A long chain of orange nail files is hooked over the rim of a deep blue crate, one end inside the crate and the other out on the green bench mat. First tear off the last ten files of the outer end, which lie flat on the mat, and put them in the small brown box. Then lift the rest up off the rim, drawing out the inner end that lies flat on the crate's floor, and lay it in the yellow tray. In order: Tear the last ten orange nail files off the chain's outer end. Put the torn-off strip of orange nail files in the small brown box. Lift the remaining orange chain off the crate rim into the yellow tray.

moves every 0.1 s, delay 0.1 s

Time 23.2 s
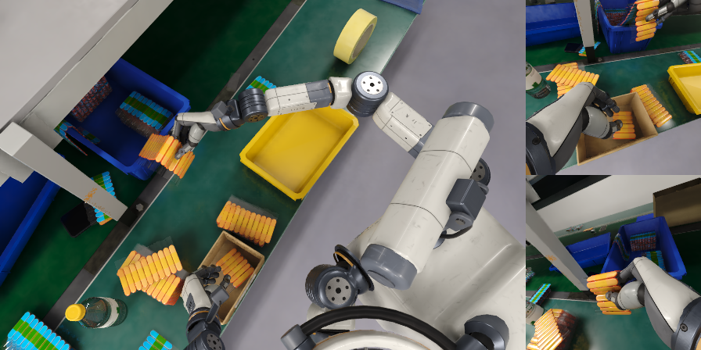C570 R445697336451558435420500560000t515540624i522551626m504554625r488543620l473549609e555677365 L472715267544579543584481449013t515468625i521439625m504439625r487439621l473437609e522691193

L500500500
hold
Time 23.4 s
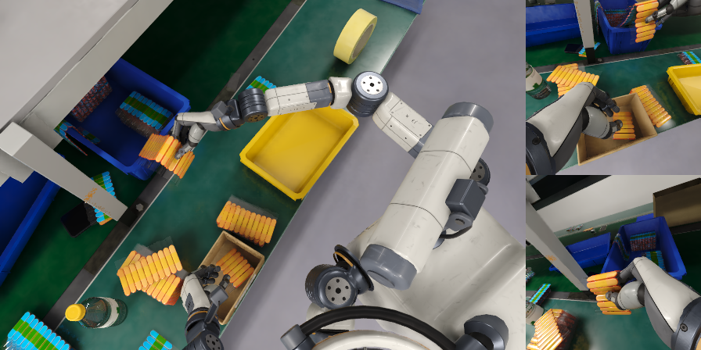C570 R445697336451558435420500560000t515540624i522551626m504554625r488543620l473549609e555677365 L472715267544578543584481449013t515468625i521439625m504439625r487439621l473437609e522692193

hold
R500495501501500502500 L497489497
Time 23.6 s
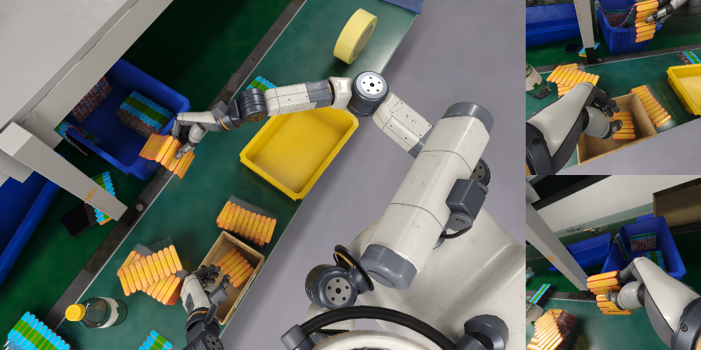C570 R445697336450558435420500560000t515540624i522551626m504554625r488543620l473549609e555677365 L472715267544578543584481449013t515468625i521439625m504439625r487439621l473437609e522692193

R499486501502499505500 L492472492
R498475502504498509500 L490461489
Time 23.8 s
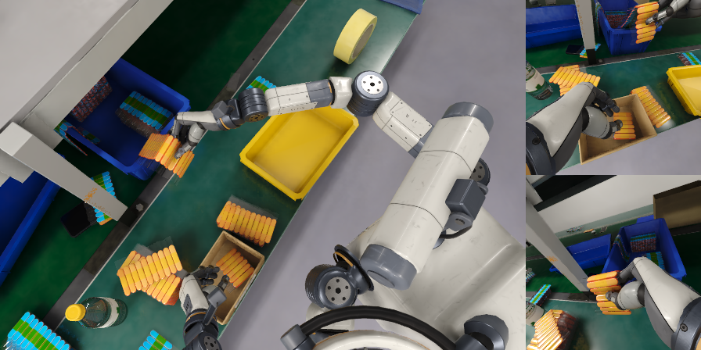C570 R445695336449557435420498560000t515540624i522551626m504554625r488543620l473549609e555677365 L471712266544578544584481449013t515468625i521439625m504439625r487439621l473437609e521691193

R497467502506498512500 L490458488
R497461503507498514500 L491463490
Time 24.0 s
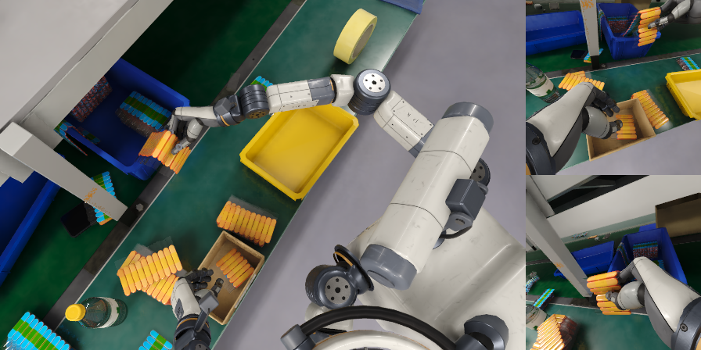C570 R444689336446555436420490559000t515540624i522551626m504554625r488543620l473549609e556676365 L469703264544578543584481449013t515468625i521439625m504439625r487439621l473437609e518689193

R497455503507498516500 L492469492e484494503
R497452503508498516500e501484499 L495480495
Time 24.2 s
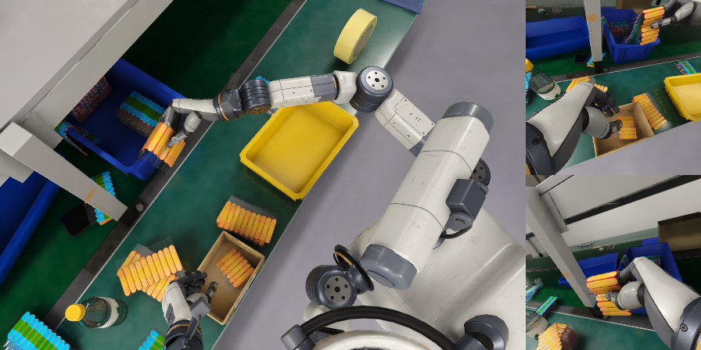C570 R443680337441553438421478557000t515540624i522551626m504554625r488543620l473549609e556674366 L467695262544578544584481449013t515468625i521439625m504439625r487439621l473437609e515686194

R497451502508499515500e500482497
R498450501508499514500e500486496 L500499500
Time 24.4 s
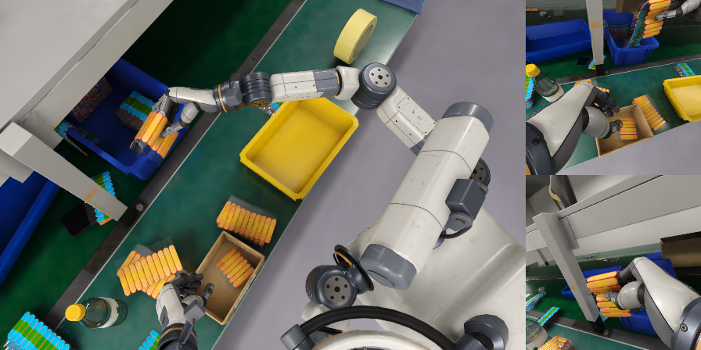C570 R442669338436549441423465554000t515540624i522551626m504554625r488543620l473549609e557671366 L466691261544578544584481449013t515468625i521439625m504439625r487439621l473437609e512685194

R499451500507499512500e498485494
R500451501507500511500e500478492
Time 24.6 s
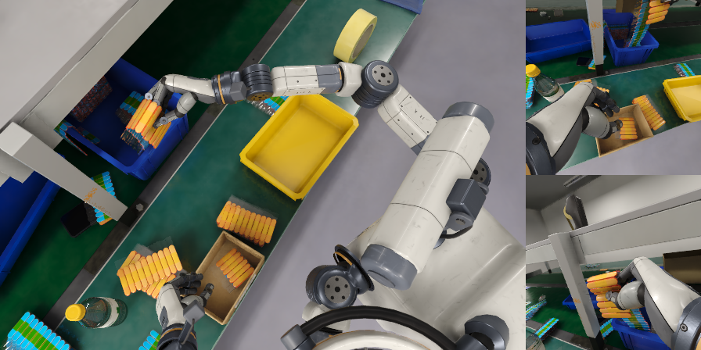C570 R442658338432546443427455551000t515540624i522551626m504554625r488543620l473549609e557667365 L466691261544578544584481449013t515468625i521439625m504439625r487439621l473437609e512685194

R500451500507500512500e500475490
R500457500506500511500e498480490
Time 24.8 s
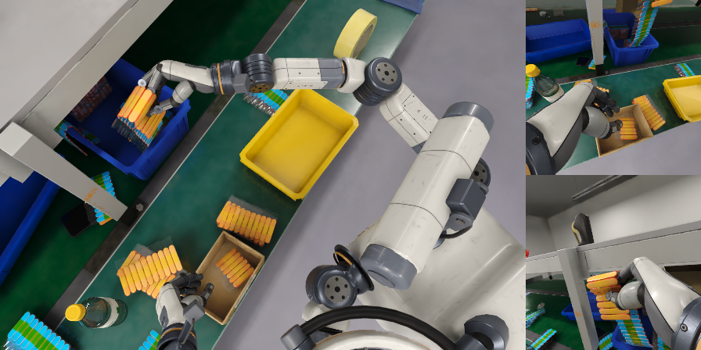C570 R442648338428543445431446548000t515540624i522551626m504554625r488543620l473549609e557663363 L466691261544578544584481449013t515468625i521439625m504439625r487439621l473437609e512685194

R499464501505500509500e497487490
R499477501504500505500e497493493
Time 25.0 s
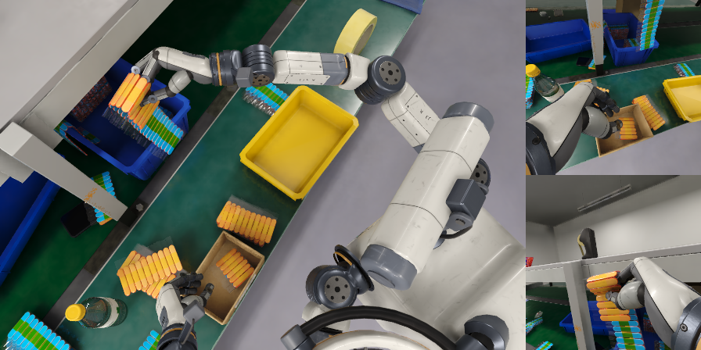C570 R441639338425540447435439546000t515540624i522551626m504554625r488543620l473549609e557658361 L466691261544578544584481449013t515468625i521439625m504439625r487439621l473437609e512685194

R500490500502500502500
hold
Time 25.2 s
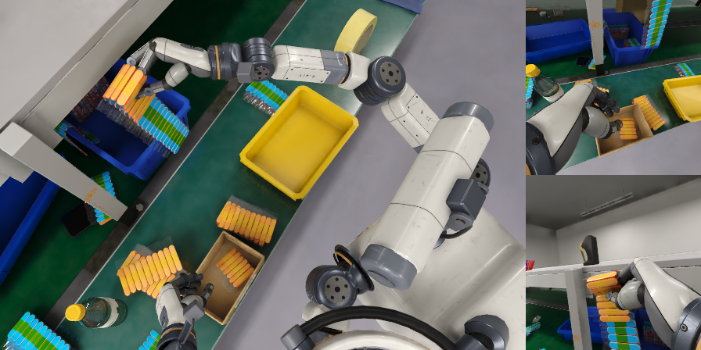C570 R441634338424539448437436544000t515540624i522551626m504554625r488543620l473549609e556656359 L466691261544578544584481449013t515468625i521439625m504439625r487439621l473437609e512685194

hold
hold
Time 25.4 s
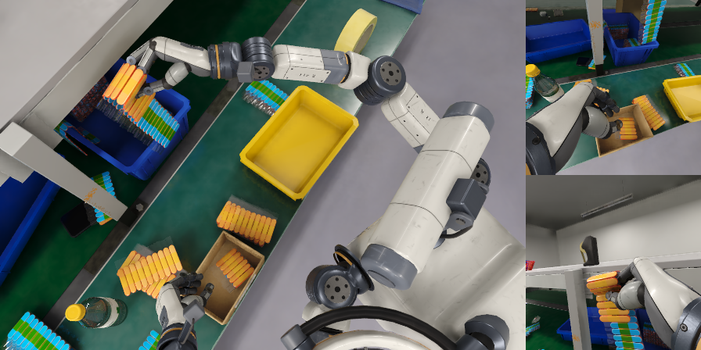C570 R441634338424539448437436544000t515540624i522551626m504554625r488543620l473549609e556656359 L466691261544578544584481449013t515468625i521439625m504439625r487439621l473437609e512685194

hold
hold
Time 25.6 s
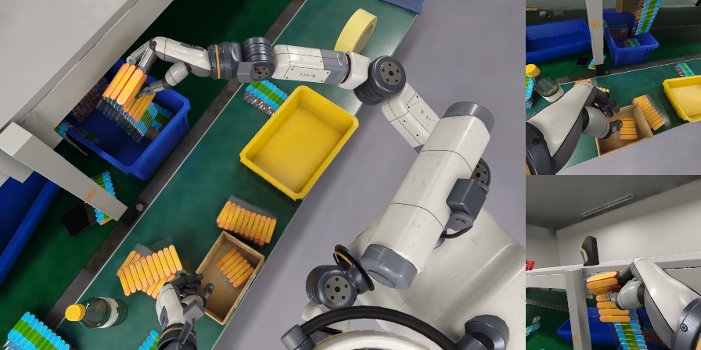C570 R441634338424539448437436544000t515540624i522551626m504554625r488543620l473549609e556656359 L466691261544578544584481449013t515468625i521439625m504439625r487439621l473437609e512685194

hold
hold
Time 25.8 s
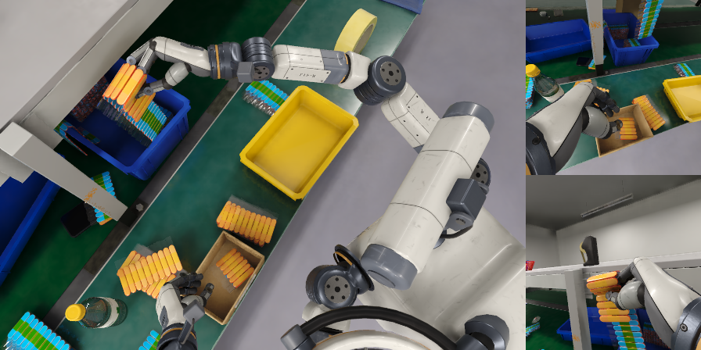C570 R441634338424539448437436544000t515540624i522551626m504554625r488543620l473549609e556656359 L466691261544578544584481449013t515468625i521439625m504439625r487439621l473437609e512685194

hold
hold
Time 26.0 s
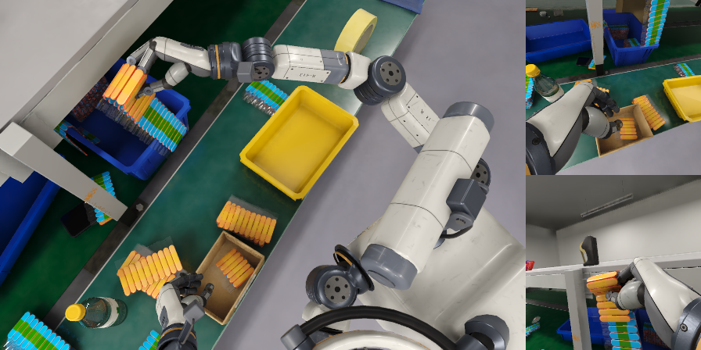C570 R441634338424539448437436544000t515540624i522551626m504554625r488543620l473549609e556656359 L466691261544578544584481449013t515468625i521439625m504439625r487439621l473437609e512685194

hold
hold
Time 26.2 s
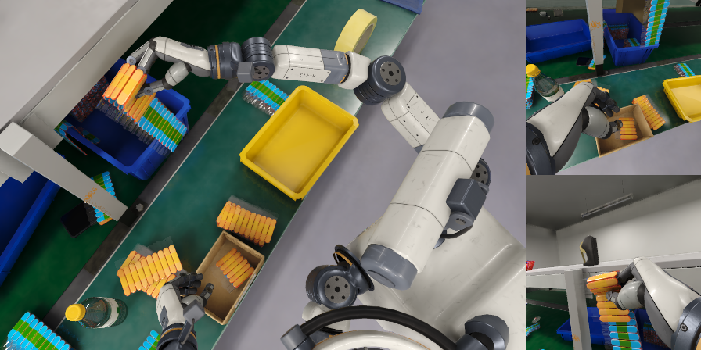C570 R441634338424539448437436544000t515540624i522551626m504554625r488543620l473549609e556656359 L466691261544578544584481449013t515468625i521439625m504439625r487439621l473437609e512685194

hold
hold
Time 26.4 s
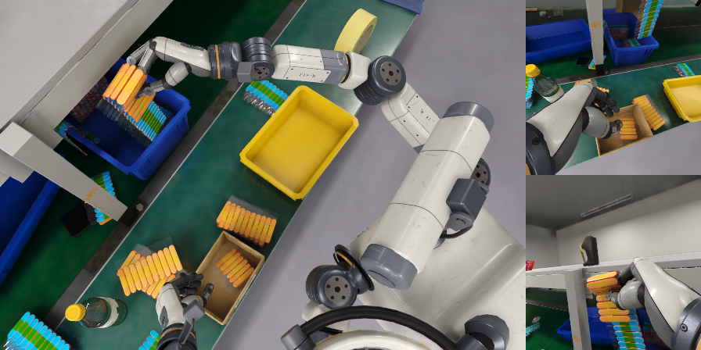C570 R441634338424539448437436544000t515540624i522551626m504554625r488543620l473549609e556656359 L466691261544578544584481449013t515468625i521439625m504439625r487439621l473437609e512685194

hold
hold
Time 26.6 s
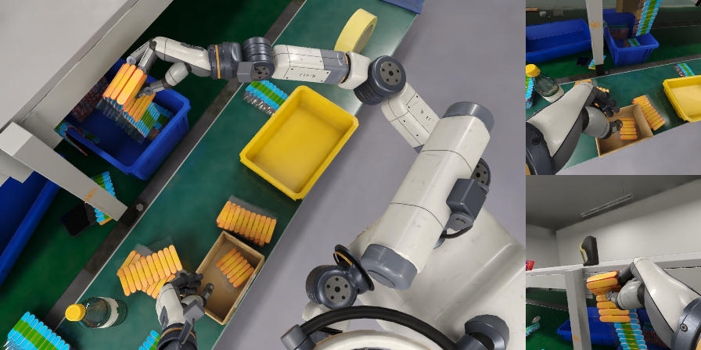C570 R441634338424539448437436544000t515540624i522551626m504554625r488543620l473549609e556656359 L466691261544578544584481449013t515468625i521439625m504439625r487439621l473437609e512685194

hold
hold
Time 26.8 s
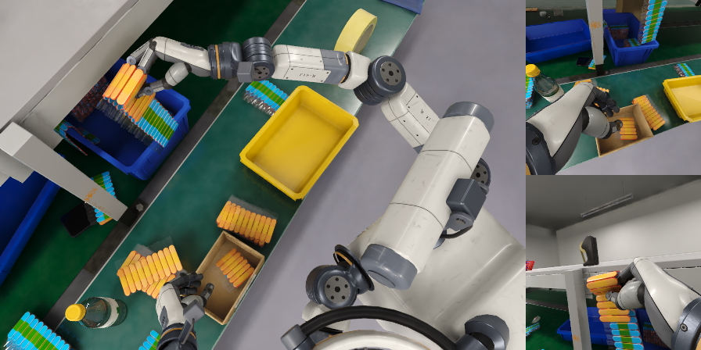C570 R441634338424539448437436544000t515540624i522551626m504554625r488543620l473549609e556656359 L466691261544578544584481449013t515468625i521439625m504439625r487439621l473437609e512685194

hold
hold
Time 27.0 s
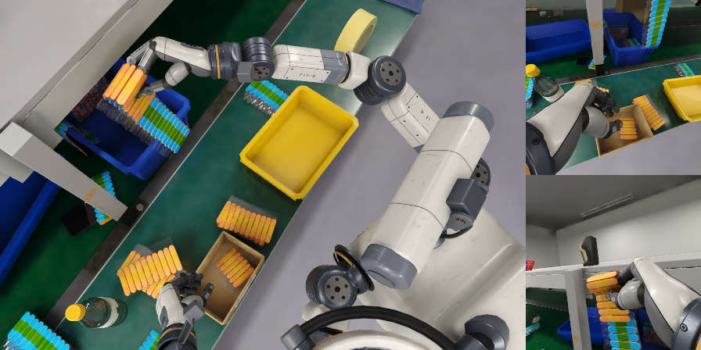C570 R441634338424539448437436544000t515540624i522551626m504554625r488543620l473549609e556656359 L466691261544578544584481449013t515468625i521439625m504439625r487439621l473437609e512685194

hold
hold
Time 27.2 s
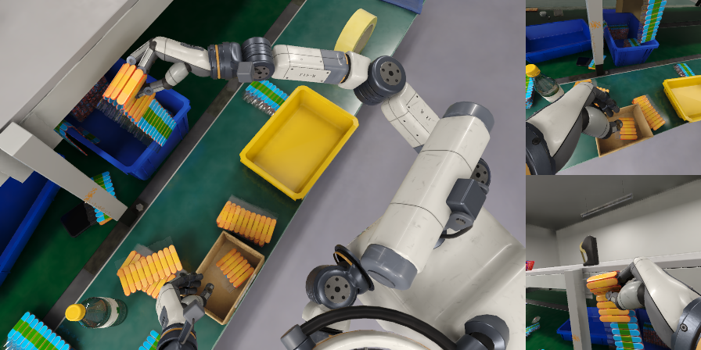C570 R441634338424539448437436544000t515540624i522551626m504554625r488543620l473549609e556656359 L466691261544578544584481449013t515468625i521439625m504439625r487439621l473437609e512685194

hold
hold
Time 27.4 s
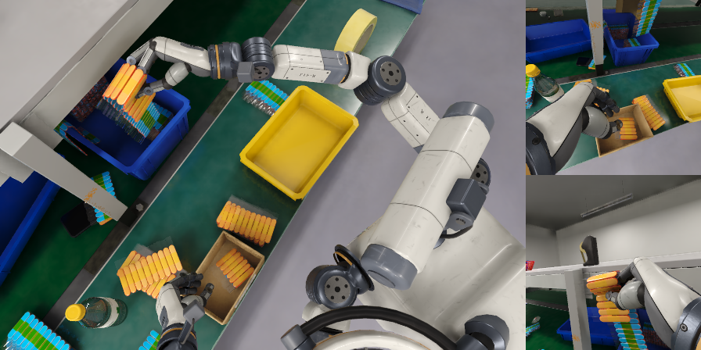C570 R441634338424539448437436544000t515540624i522551626m504554625r488543620l473549609e556656359 L466691261544578544584481449013t515468625i521439625m504439625r487439621l473437609e512685194

R502500501
R505500502
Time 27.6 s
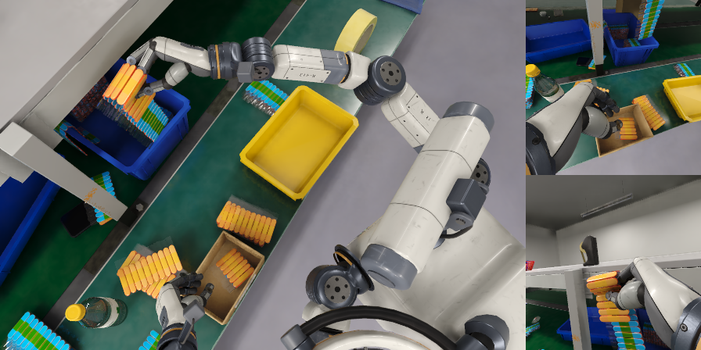C570 R441635338424539448437436544000t515540624i522551626m504554625r488543620l473549609e556656359 L466691261544578544584481449013t515468625i521439625m504439625r487439621l473437609e512685194

R511499503
R516499504
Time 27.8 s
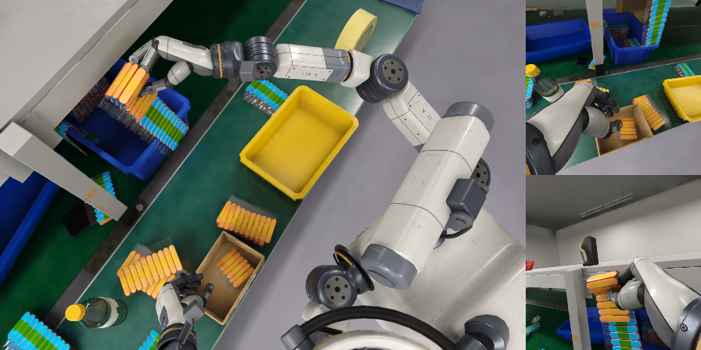C570 R443635339424538448437436544000t515540624i522551626m504554625r488543620l473549609e557656360 L466691261544578544584481449013t515468625i521439625m504439625r487439621l473437609e512685194

R522500506
R527500507
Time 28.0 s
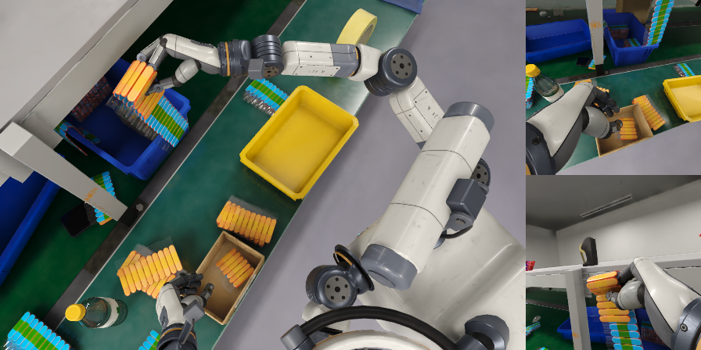C570 R447634340424538448437436544000t515540624i522551626m504554625r488543620l473549609e561653363 L466691261544578544584481449013t515468625i521439625m504439625r487439621l473437609e512685194

R532501508e540460499
R537503509499501499500e544456493
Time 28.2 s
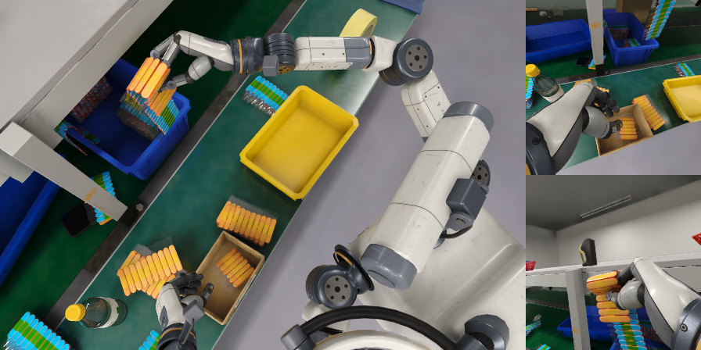C570 R453634342424538448438435544000t515540624i522551626m504554625r488543620l473549609e567649365 L466691261544578544584481449013t515468625i521439625m504439625r487439621l473437609e512685194

R543505512498501498500e547469496
R547509515498501497500e549483504
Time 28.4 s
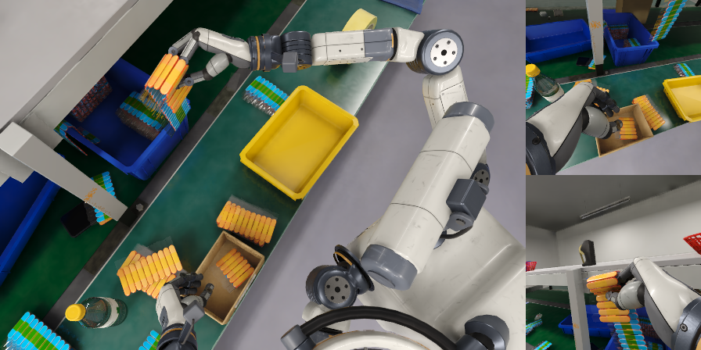C570 R461635344424539448437436545000t515540624i522551626m504554625r488543620l473549609e577639364 L466691261544578544584481449013t515468625i521439625m504439625r487439621l473437609e512685194

R550510515498500497500e550495510
R550513513498500497500e550505514
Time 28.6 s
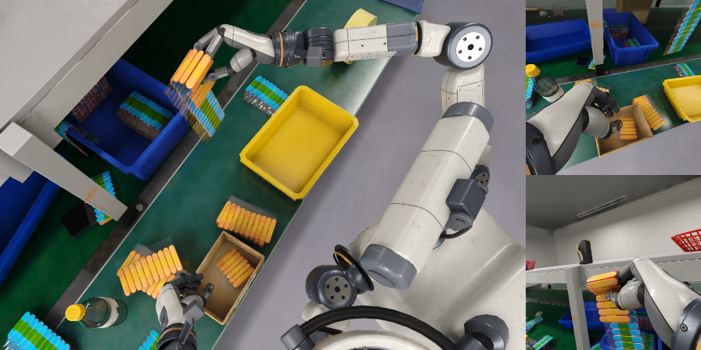C570 R471637348424539448437438547000t515540624i522551626m504554625r488543620l473549609e587635364 L466691261544578544584481449013t515468625i521439625m504439625r487439621l473437609e512685194

R550515513498500497500e551516517
R550515513498500496500e550530522
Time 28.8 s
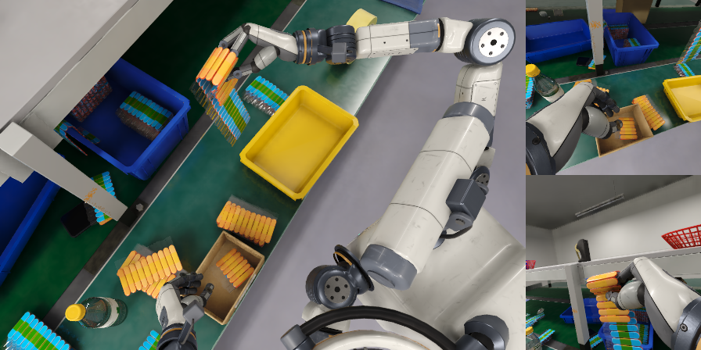C570 R482639351424539448436440548000t515540624i522551626m504554625r488543620l473549609e598635366 L466691261545578544584481449013t515468625i521439625m504439625r487439621l473437609e512685194

R548517512498500496500e546549528
R546519514498501496500e542558525
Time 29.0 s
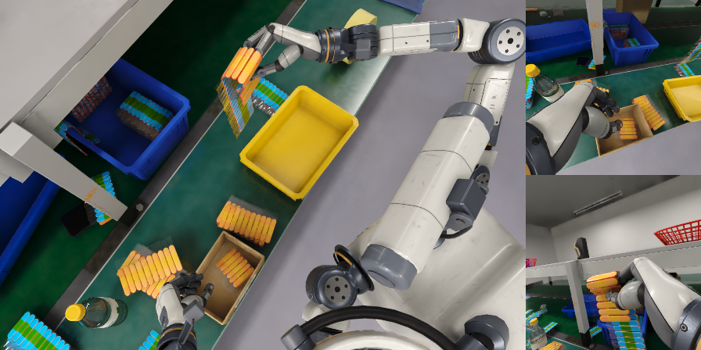C570 R493642354425540448435442549000t515540624i522551626m504554625r488543620l473549609e609640371 L466691261544578544584481449013t515468625i521439625m504439625r487439621l473437609e512685194

R543523512498500496500e538552514
R538525511498501496500e534541504
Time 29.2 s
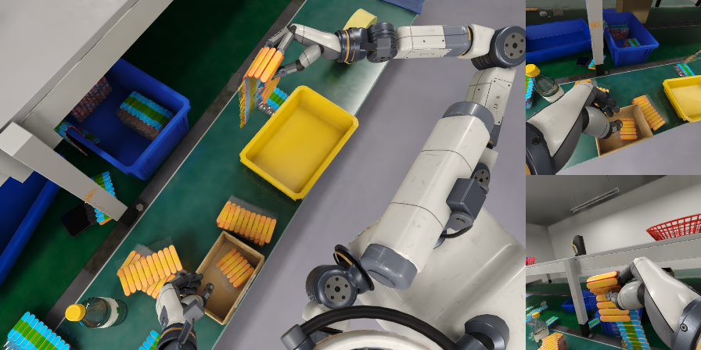C570 R503646357426541447434445551000t515540624i522551626m504554625r488543620l473549609e618652376 L466691261544578544584481449013t515468625i521439625m504439625r487439621l473437609e512685194

R531527509498500495500e529532499
R526529508498500495500e524526496
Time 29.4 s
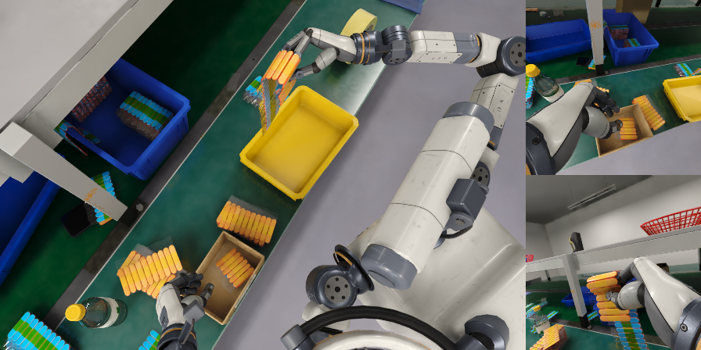C570 R511652359426542447433448552000t515540624i522551626m504554625r488543620l473549609e626661377 L466691261544578544584481449013t515468625i521439625m504439625r487439621l473437609e512685194

R520530506497500496500
R515530505497500496500
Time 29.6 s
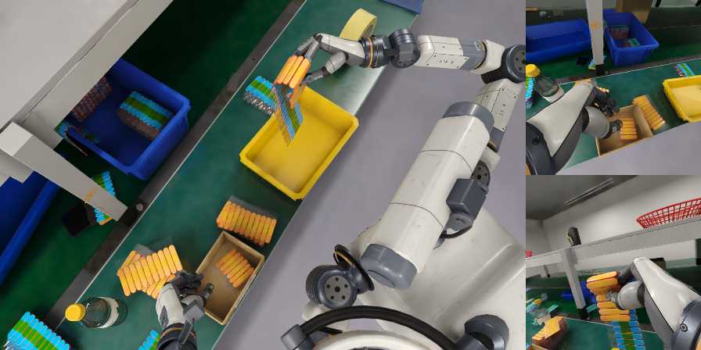C570 R516658361428543446431451553000t515540624i522551626m504554625r488543620l473549609e632667376 L466691261544578544584481449013t515468625i521439625m504439625r487439621l473437609e512685194

R506529505497500495500
R499530506497500495500
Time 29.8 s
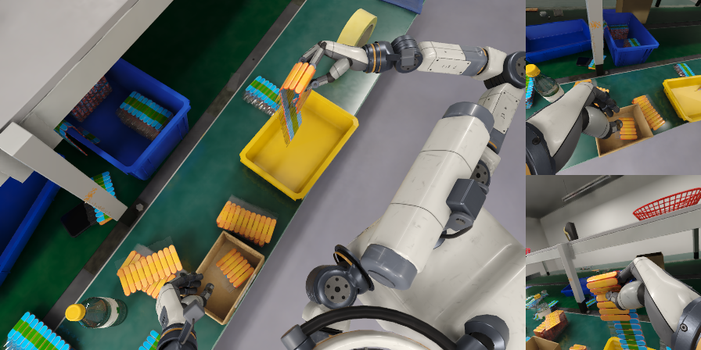C570 R519664362429544445430454555000t515540624i522551626m504554625r488543620l473549609e635671375 L466691261544578544584481449013t515468625i521439625m504439625r487439621l473437609e512685194

R493530508497500495500t506527488m500491495
R490531509497500495500
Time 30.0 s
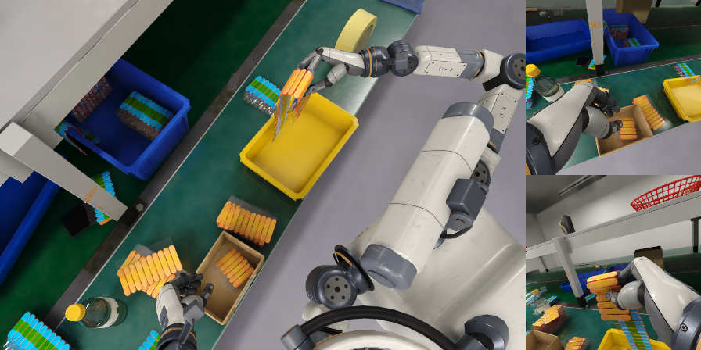C570 R518669363430545444428457555000t515540624i522551626m504554625r488543620l473549609e636673375 L466691261544578544584481449013t515468625i521439625m504439625r487439621l473437609e512685194

R490531508497500496500
R493532506497500496500
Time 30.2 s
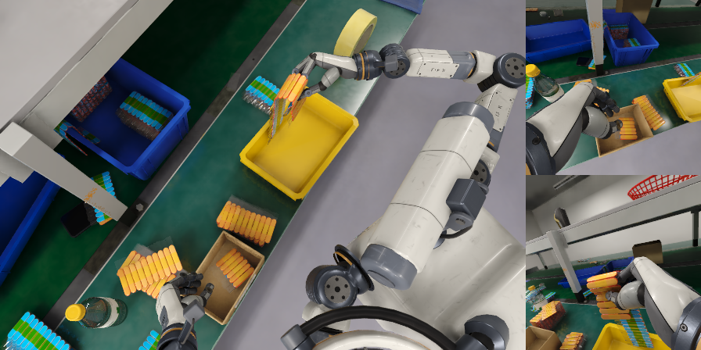C570 R516678365432547443426462556000t515540624i522551626m504554625r488543620l473549609e634674376 L466691261544578544584481449013t515468625i521439625m504439625r487439621l473437609e512685194

R501531500497500495500
R510532492496500495500
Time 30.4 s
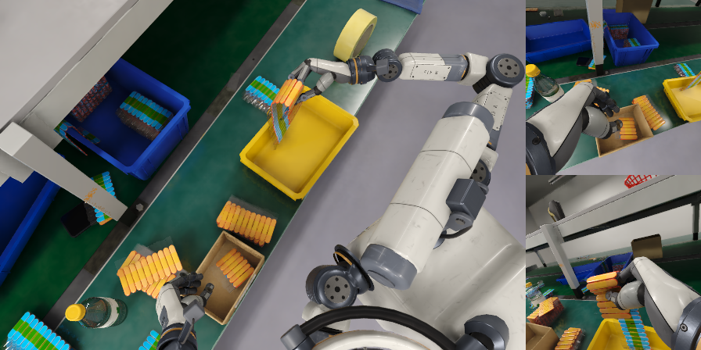C570 R515685366434547442425466557000t515540624i522551626m504554625r488543620l473549609e632677377 L466691261544578544584481449013t515468625i521439625m504439625r487439621l473437609e512685194

R521533484496500495500
R528532478495500494500
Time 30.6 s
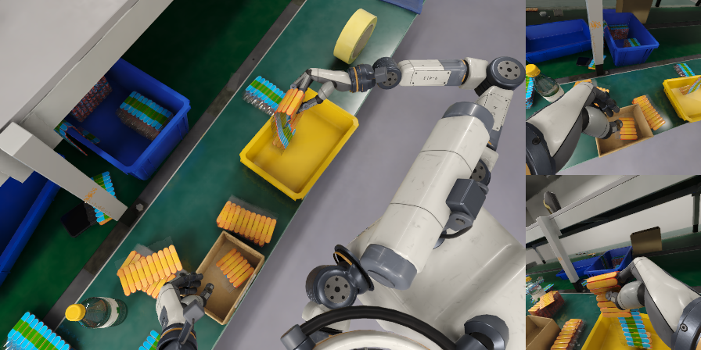C570 R518692363435548440424470558000t515540624i522551626m504554625r488543620l473549609e634678377 L466691261544578544584481449013t515468625i521439625m504439625r487439621l473437609e512685194

R532532474495500493500
R533532474495500493500
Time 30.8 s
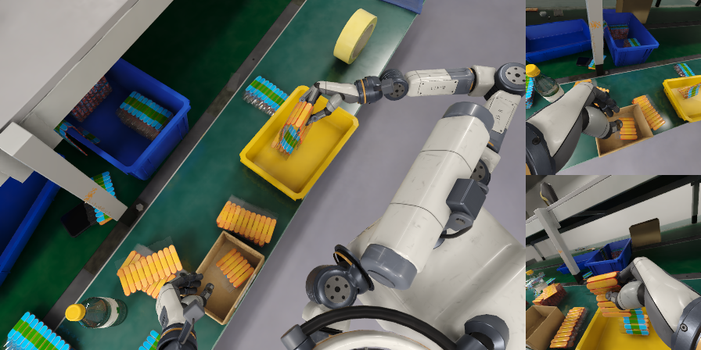C570 R525699358438548439423476559000t515540624i522551626m504554625r488543620l473549609e639680373 L466691261544578544584481449013t515468625i521439625m504439625r487439621l473437609e512685194

R528531478496500493500
R521529482497500493500
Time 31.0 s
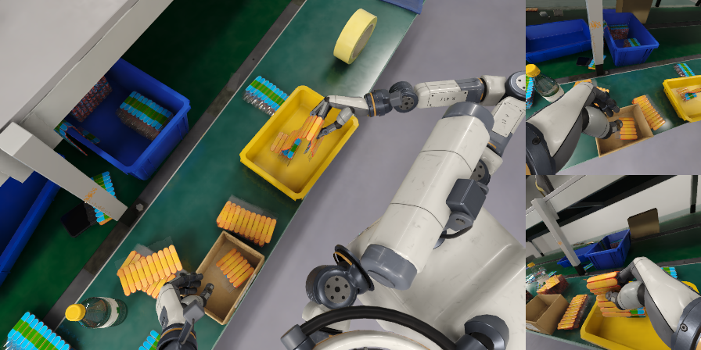C570 R532706353440549437422482560000t515540624i522551626m504554625r488543620l473549609e646681369 L466691261544578544584481449013t515468625i521439625m504439625r487439621l473437609e512685194

R512527489498500493500
R504525496500500493500
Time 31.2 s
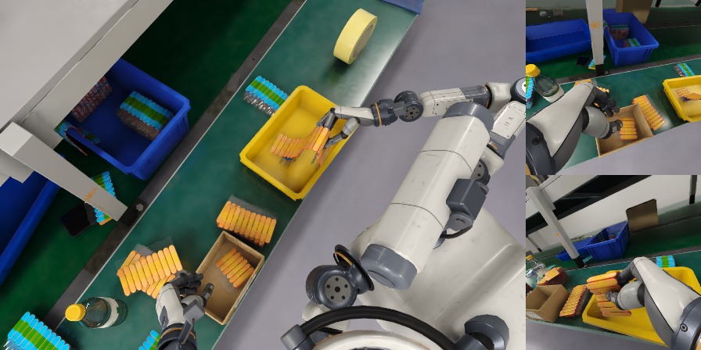C570 R536712350442551436422487561000t515540624i522551626m504554625r488543620l473549609e649682365 L466691261544578544584481449013t515468625i521439625m504439625r487439621l473437609e512685194

R497523501502500493500
R492521505503500493500
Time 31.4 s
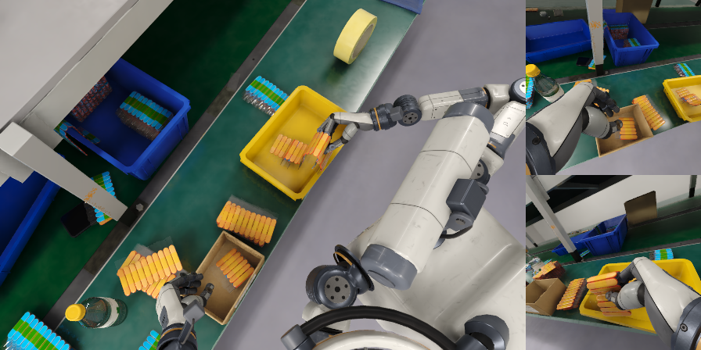C570 R536717349445554437421491561000t515540624i522551626m504554625r488543620l473549609e649682365 L466691261544578544584481449013t515468625i521439625m504439625r487439621l473437609e512685194

R487520509503500493500e480498518
R485520512503500493500
